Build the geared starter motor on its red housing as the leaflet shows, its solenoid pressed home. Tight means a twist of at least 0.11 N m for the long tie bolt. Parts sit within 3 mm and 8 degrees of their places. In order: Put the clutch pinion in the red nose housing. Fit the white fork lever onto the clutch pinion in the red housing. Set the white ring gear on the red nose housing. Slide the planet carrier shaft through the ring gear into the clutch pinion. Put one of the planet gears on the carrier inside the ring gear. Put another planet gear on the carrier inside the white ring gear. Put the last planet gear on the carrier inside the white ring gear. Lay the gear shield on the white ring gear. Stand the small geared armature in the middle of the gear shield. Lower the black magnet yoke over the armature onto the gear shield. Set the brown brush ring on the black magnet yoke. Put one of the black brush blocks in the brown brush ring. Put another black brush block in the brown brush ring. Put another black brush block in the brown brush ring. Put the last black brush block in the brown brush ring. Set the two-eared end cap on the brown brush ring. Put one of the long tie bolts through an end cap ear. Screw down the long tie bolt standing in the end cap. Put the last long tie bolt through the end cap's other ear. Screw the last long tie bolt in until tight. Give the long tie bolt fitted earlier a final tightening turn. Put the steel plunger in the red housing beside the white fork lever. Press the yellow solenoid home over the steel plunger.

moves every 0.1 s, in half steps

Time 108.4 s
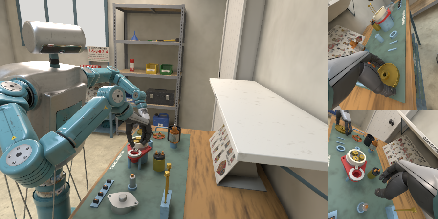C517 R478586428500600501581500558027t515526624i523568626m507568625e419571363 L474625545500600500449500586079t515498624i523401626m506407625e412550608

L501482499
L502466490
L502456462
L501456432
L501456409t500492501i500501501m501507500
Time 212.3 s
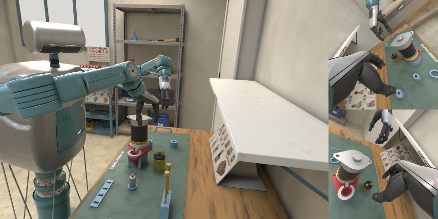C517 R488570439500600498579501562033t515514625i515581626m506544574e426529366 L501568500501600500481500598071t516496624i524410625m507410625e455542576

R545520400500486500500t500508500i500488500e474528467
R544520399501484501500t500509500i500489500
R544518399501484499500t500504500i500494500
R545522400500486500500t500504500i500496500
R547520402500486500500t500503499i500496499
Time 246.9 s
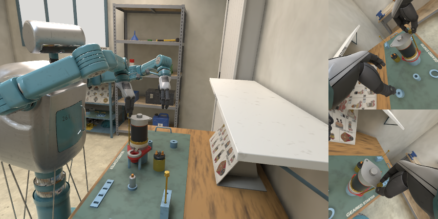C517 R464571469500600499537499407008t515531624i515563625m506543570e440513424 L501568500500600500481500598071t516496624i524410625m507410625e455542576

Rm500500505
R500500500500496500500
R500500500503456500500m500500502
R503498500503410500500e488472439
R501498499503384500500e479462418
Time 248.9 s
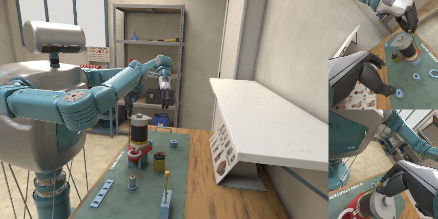C517 R464571469500600500467500595003t515534624i516560626m506543574e442543388 L501568501500600500481500598071t516496624i524410625m507410625e455542576

R501500499497580500500t502517494i503482493
R501500499500606500500m500500497
R499500499501608499500t502516494m500500497
R500500500500606500500i503483494m500500497
R500500500500604500500m500500497
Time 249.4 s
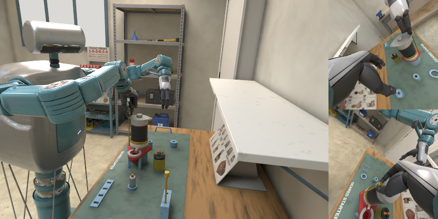C517 R464571469499600499554502584001t516535624i516559625m506544569e436534378 L501568500500600500481500598071t516496624i524410625m507410625e455542576

R500500500501604499500m500500497e505458526
R500500500501610499500
R500500500500620500500m500500497
R500500503500624500500
R500500503500624500500m500500497e513434610
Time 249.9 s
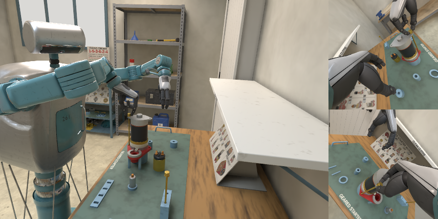C517 R464571469499600500600501496001t515535624i517559625m507544565e440523393 L501568500500600500481500598071t516496624i524410625m507410625e455542576

R500500503500624500500e494416617
R500500500499624499500e481420619
R500500500499624499500m500501499e486456609
R501500501500622500500t502515495i501486495
R501500501500584500500t501506498i501494498
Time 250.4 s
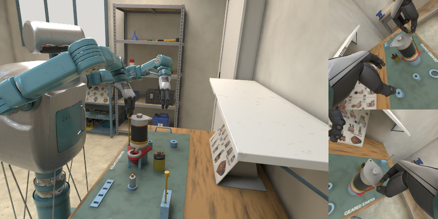C517 R464571469500600500543500410002t515534624i516559625m507545563e439509421 L501568501500600500481500598071t516496624i524410625m507410625e455542576

R501500501500536500500t500499500i501500500m500499501
Ri501501500
Rt501499500i500502500
R500500500501500501500t501498500i500502500
hold
hold
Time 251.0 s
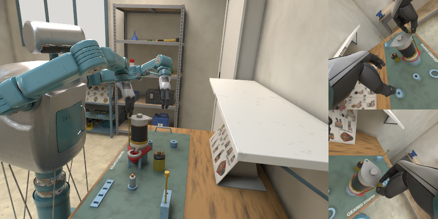C517 R464571469500600500536500407006t515531624i517561625m507543564e439510424 L501568500501600500481500598071t516496624i524410625m507410625e455542576

R500500500500496500500i499501500m500500502
R500500500500460500500i499502500m500500506
R500500500500414500500i499502500m500500506e491478445
R500500500500384500500i499501500e486474419
R500500500500376500500m500500502
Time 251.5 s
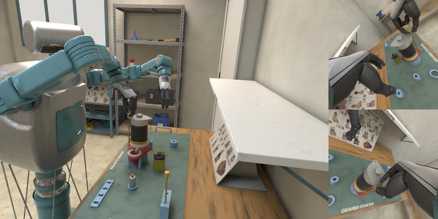C517 R464571469500600500578500437008t515531624i516564626m507543570e437507414 L501568500501600500481500598071t516496624i524410625m507410625e455542576

R500500500501376501500t500499501m500500502e489510388
R500500500501378501500m500500502
R499500499500380500500m500500502
R499500499500382500500m499500502e485554395
R501500499501388501500m499500502
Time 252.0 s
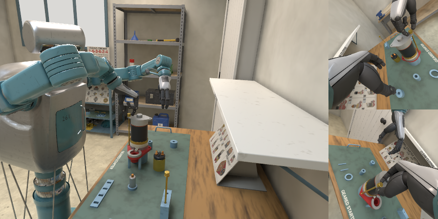C517 R463571469499600499591501541009t515530625i515564626m507543572e434515386 L501568500501600500481500598071t516496624i524410625m507410625e455542576

R501500499503394500500
R503500500501400501500
R503500500500404500500e516570490
R501500501500404500500t500502500i500499500e530598510
R501502499500398500500t500506500i500495500e536598534
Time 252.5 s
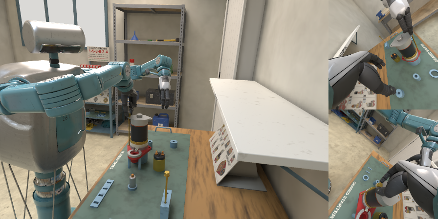C517 R464571469500600499524501597008t515530625i515564626m506543574e436534379 L501568501501600500481500598071t516496624i524410625m507410625e455542576

R501502499500390500500t500503499i500498499
R500500500501408499500t501508498i501492498m500501499
R499500501501452499500t501513495i502486495m500500497
R500500500499512499500t502518494i503482494
R500500497497568500500t501515495i502487495m500500497
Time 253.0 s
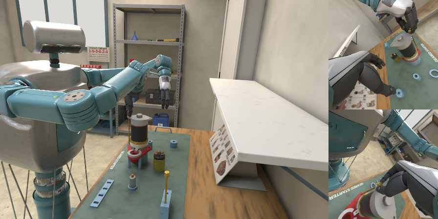C517 R464571469500600500471500596001t515535624i516560625m506543571e442543387 L501568500500600500481500598071t516496624i524410625m507410625e455542576

R499500499499600499500t501509498i501492498m500500497e470462443
R500500500501608499500t501510497i502490497m500500497
R500500500501606499500t501513496i502487496m500500497
R500500500500606500500t501515495i502485495m500500497
R500500500500606500500t502517494i503484494m500500497
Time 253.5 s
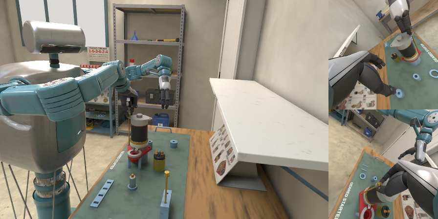C517 R464571469500600499559501581001t515535624i516560625m506544567e436531379 L501568500500600500481500598071t516496624i524410625m507410625e455542576

R500500500503610500500i503484494m500500497
R500500500503614500500m500500497e517446567
R500500503500616500500m500501498
R501500501500616500500e520454601
R501500501500616500500e508448609
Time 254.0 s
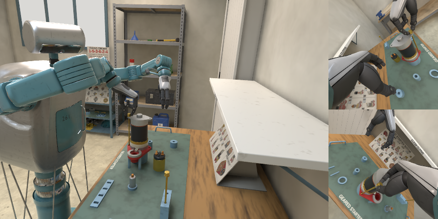C517 R464571469499600500600501493002t515535624i516559625m506544563e440519397 L501568500501600500481500598071t516496624i524410625m507410625e455542576

R501502501500616500500e496442610
R501500501500616500500
R501500501500606500500t502513496i501490497e500492583
R503502500500566500500t500504499i500497499
Rt500499500i500501500
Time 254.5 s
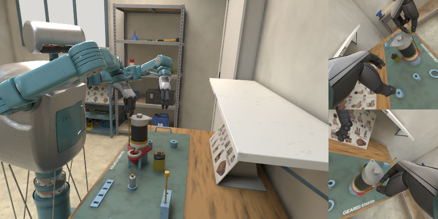C517 R464571469500600500557500418003t514534624i516559625m506545563e440511419 L501568501500600500481500598071t516496624i524410625m507410625e455542576

Rt501499500i500501500
Rt501499500i500502500
Rt501499500i500503500
Ri500502500
R500500500t501499499
hold
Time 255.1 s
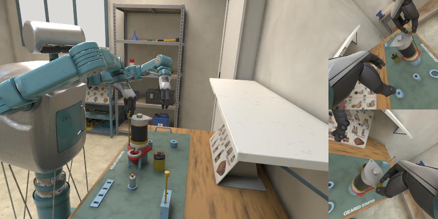C517 R464571469500600500555500417008t515531624i516562625m506545563e440512419 L501568500501600500481500598071t516496624i524410625m507410625e455542576

hold
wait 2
R500480500t500499501m500500502 L490510510
R501464496t500496500i499504500m500499505 L480520522501500501500
R513466473500492500500t500497500m500499504e486474469 L468534536
R526480447500484500500m500499507e478464443 L461542543
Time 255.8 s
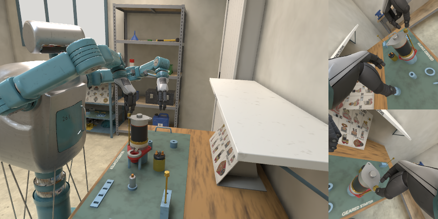C517 R465566467500600500557500418012t515528624i516565625m506544567e438508417 L497572505500600500481500598071t516496624i524410625m507410625e452544581

R539494420500478500500m500500505e469460422 L466538539
R545504406500474500500i500501500m500500505e472480402 L473526529
R550512399500472500500e477504394 L486514514
R550518399500472500500m500500502e479520395 L496504504
R550520399500472500500e477532399
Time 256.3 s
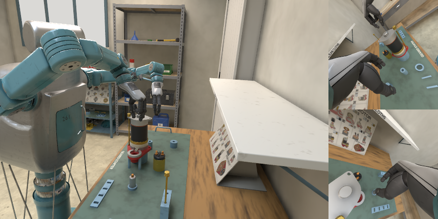C517 R477567443500600501574501433013t515527624i515567625m506543573e432506392 L492578511500600500481500598071t516496624i524410625m507410625e446547588

R550520399500472500500e473540401
R550520399500472500500e467542406
R548520400499472499500
R548520400499472499500
R550520399499472499500
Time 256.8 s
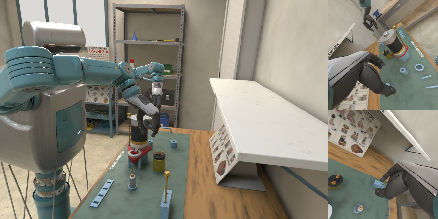C517 R490572417499600500589501454013t515527624i515567625m506543574e423516369 L492578511500600500481500598071t516496624i524410625m507410625e446547588

R550520399500472500500
R548518400500472500500
R548518403499472499500e474528467
R544518410499474499500
R534514428499480499500
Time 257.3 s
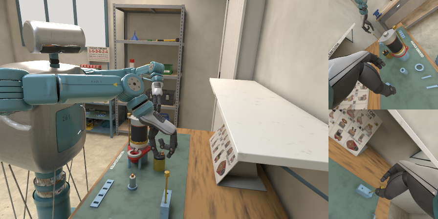C517 R502577391499600500597501478013t515527624i515567625m506543574e416525358 L492577511500600500481500598071t516496624i524410625m507410625e446547588

R522510451499486499500
R513504476
R504500493
hold
hold
hold
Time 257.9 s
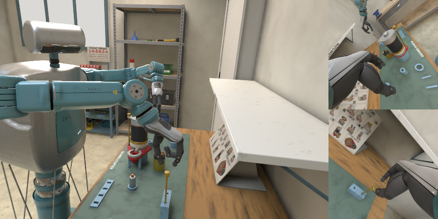C517 R505579384500600499599500484013t515527624i515567625m506543574e415528357 L492578511500600500481500598071t516496624i524410625m507410625e446547588

hold
hold
R500500503
hold
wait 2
R500514500501498501500
